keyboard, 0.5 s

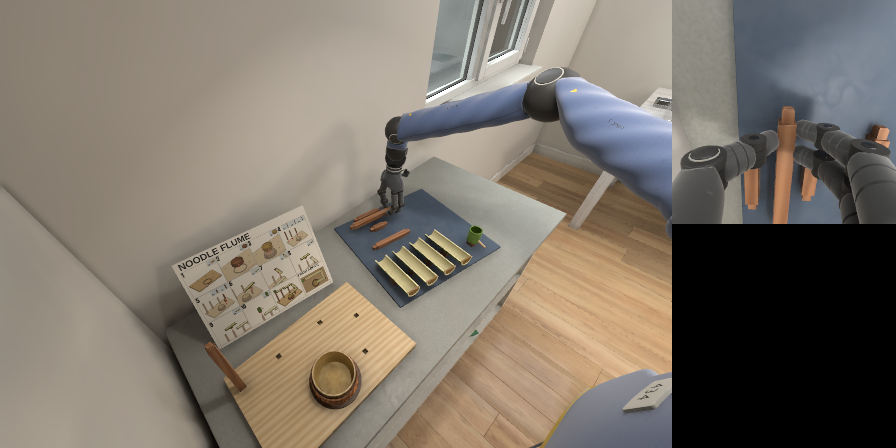R 166 840 960, -7 100 -4, 50 0 -86, 15, tips 0 -16 176, 15 21 178, -15 21 177. Base. Camera 1678, -5 69 72, 100 7 0

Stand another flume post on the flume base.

> r1 x15
